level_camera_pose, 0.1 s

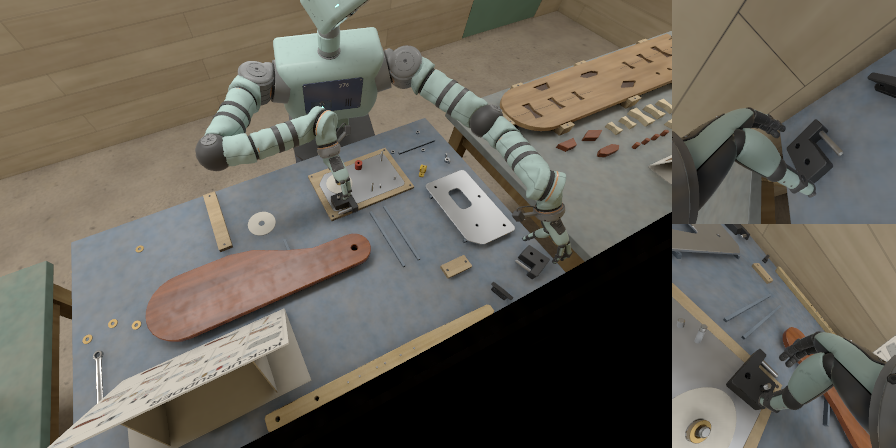R -2 755 585, 0 100 1, 41 1 -91, 51, tips 13 7 105, 18 71 106, 3 71 106. L 541 779 385, 0 100 0, -68 0 74, 76, tips 13 5 105, 18 -84 105, 3 -83 105. Base. Camera 845, -2 85 52, 100 3 0
R499689396500600501541501409051t500500500i500500500m500500500 L635695346500600500432500574076t500500500i500500500m500500500 B500500500

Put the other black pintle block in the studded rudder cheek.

Ri500501500 L635696346500600500432500574076
